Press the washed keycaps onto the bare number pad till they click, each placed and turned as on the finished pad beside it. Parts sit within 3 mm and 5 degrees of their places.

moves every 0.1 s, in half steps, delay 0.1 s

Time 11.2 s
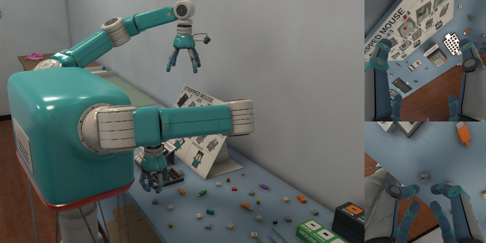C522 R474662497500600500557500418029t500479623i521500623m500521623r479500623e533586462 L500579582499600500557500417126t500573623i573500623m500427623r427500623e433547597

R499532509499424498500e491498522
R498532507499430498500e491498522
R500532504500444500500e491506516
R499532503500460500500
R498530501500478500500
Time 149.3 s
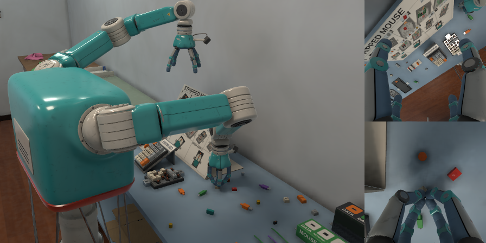C522 R532674523500600500496500400005t500491623i509500623m500509623r491500623e533579464 L500579582499600500556500417126t500573623i573500623m500427623r427500623e433547597

hold
R498496499
hold
Rt500496500i504500500m500504500r496500500
R498484499t500488500i512500500m500512500r488500500
R498470499
R496456498
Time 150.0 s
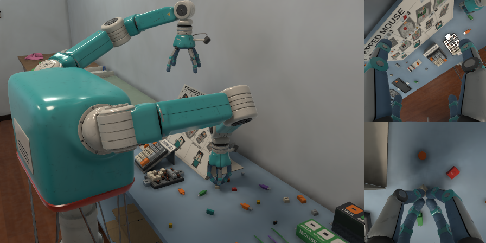C522 R532672523500600500496500400012t500487623i512500623m500512623r488500623e533577463 L500579582499600500556500417126t500573623i573500623m500427623r427500623e433547597

R495448496500498500500
R494454495
R492466494
R493480497
hold
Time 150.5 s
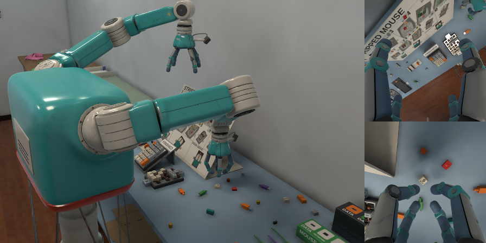C522 R530661522500600500497500400028t500479623i521500623m500521623r479500623e533570460 L500579582499600500556500417126t500573623i573500623m500427623r427500623e433547597

hold
hold
R501520503500504500500
R501542507500510500500
R503554508500510500500
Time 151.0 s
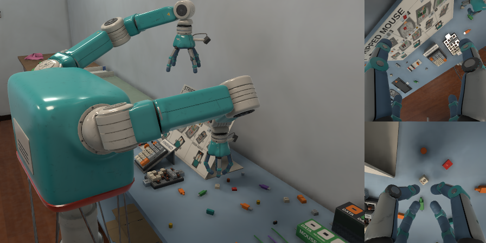C522 R530663523500600500495500400028t500479623i521500623m500521623r479500623e533571461 L500579582499600500556500417126t500573623i573500623m500427623r427500623e433547597

R502556505501510498500
R499546502
R499530502
R500514500
R498502499
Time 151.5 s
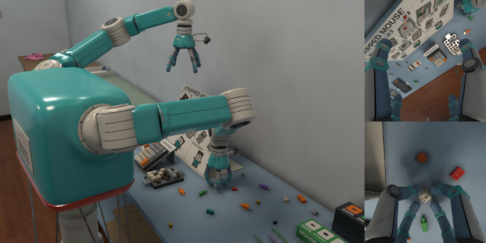C522 R531676524500600500489500401028t500479623i521500623m500521623r479500623e532580465 L500579582499600500556500417126t500573623i573500623m500427623r427500623e433547597

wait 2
Rt500504500i496500500m500495500r504500500
Rt500505500m500494500r505500500
Rt500505500i495500500r505500500
Rt500505500i495500500m500494500r505500500
R498498499t500505500i495500500m500494500r505500500
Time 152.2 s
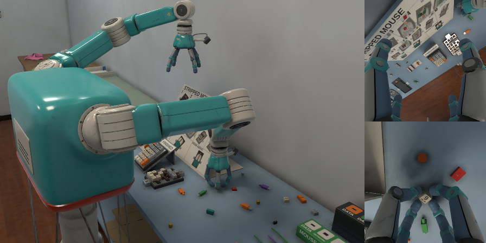C522 R531676524500600500489500401019t500483623i518500623m500516624r483500623e532581465 L500579582499600500556500417126t500573623i573500623m500427623r427500623e433547597

Rt500505500i495500500m500494500r505500500
Rt500502500i495500500m500498499r506500500
Rt500500499i495500500r501500500
Rt500504498i496500498m500493497r505500497
Rt500508496i492500495m500488495r510500494
Rt500509496i490500494m500487494r512500493
Rt500507497i492500495m500489495r510500495
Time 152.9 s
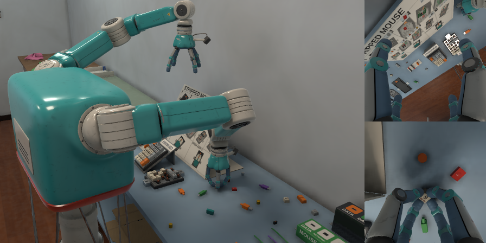C522 R531676524500600500489500401011t500488623i512500623m500512624r487500623e532581465 L500579582499600500556500417126t500573623i573500623m500427623r427500623e433547597

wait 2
R496472494500498500500r509500496
R492444489500494500500
R470426497500484500500e499444493
R441428507500472500500
R420452519500466500500
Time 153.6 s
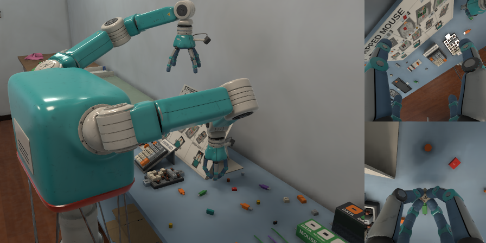C522 R526664524500600500498500400011t500488623i512500622m500512624r487500623e533573463 L500579582499600500556500417126t500573623i573500623m500427623r427500623e433547597

R405482527500466500500
R398496531500466500500
R398498533499466502500
R399496529500466500500
R402496524500468500500
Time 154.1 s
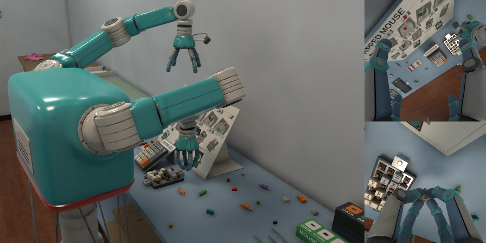C522 R500661531500600500531500405011t500488623i512500622m500512624r487500623e526569474 L500579582499600500556500417126t500573623i573500623m500427623r427500623e433547597

R417496520500474500500
R438496514500480500500
R465496508500488500500
hold
hold
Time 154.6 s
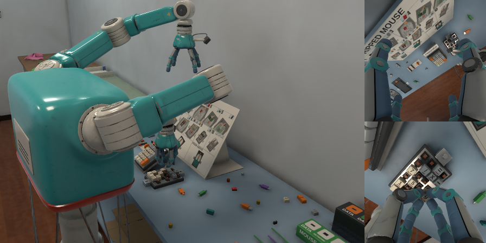C522 R483660536500600500549500413011t500488623i512500622m500512624r487500623e519569485 L500579582499600500556500417126t500573623i573500623m500427623r427500623e433547597

hold
R502512501
R500526504500502500500
R500528504
R501524503i493500497m499489495
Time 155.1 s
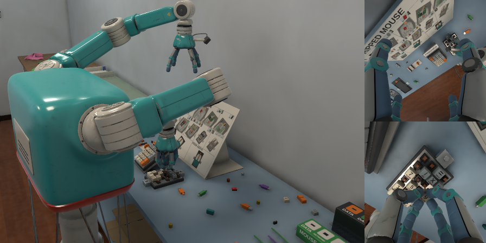C522 R484664536500600500548500412011t500488623i512500622m500512624r487500623e518572485 L500579582499600500556500417126t500573623i573500623m500427623r427500623e433547597

R500520500
R500516500e495506506
hold
hold
R498498499
